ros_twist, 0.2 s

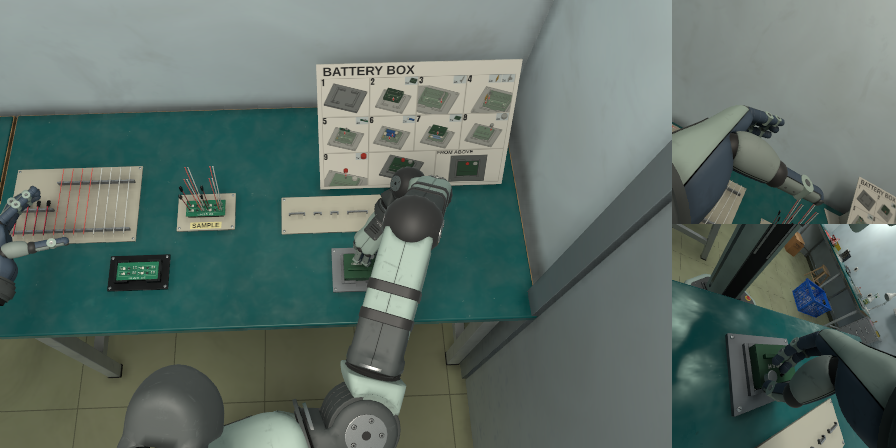R 410 -378 51, 1 0 -100, -41 91 0, 20, tips 13 23 104, 20 56 105, 5 56 105, -8 34 55. L 525 147 388, 29 -95 -9, -95 -28 -13, 81, tips 13 10 103, 18 -89 104, 3 -89 105, -11 -90 102. Base. Camera -4 -146 1279, 38 -14 -92, -33 -94 0

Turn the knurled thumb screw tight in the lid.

right_twist: {linear: {x: 0.000, y: -0.002, z: -0.002}, angular: {x: 0.00, y: 0.00, z: 0.02}}
right_gripper: {position: 0.020}
right_thumb: {thumb_x: 0.000, thumb_y: 0.000, thumb_z: 0.000}
right_index: {index_x: 0.000, index_y: 0.000, index_z: 0.000}
right_middle: {middle_x: 0.000, middle_y: 0.000, middle_z: 0.000}
right_ring: {ring_x: 0.000, ring_y: 0.000, ring_z: 0.000}
left_twist: {linear: {x: -0.001, y: -0.002, z: 0.001}, angular: {x: 0.00, y: 0.00, z: 0.00}}
left_gripper: {position: 0.081}
left_thumb: {thumb_x: 0.000, thumb_y: 0.000, thumb_z: 0.000}
left_index: {index_x: 0.000, index_y: 0.000, index_z: 0.000}
left_middle: {middle_x: 0.000, middle_y: 0.000, middle_z: 0.000}
left_ring: {ring_x: 0.000, ring_y: 0.000, ring_z: 0.000}
cmd_vel: {linear: {x: 0.000, y: 0.000}, angular: {z: 0.00}}
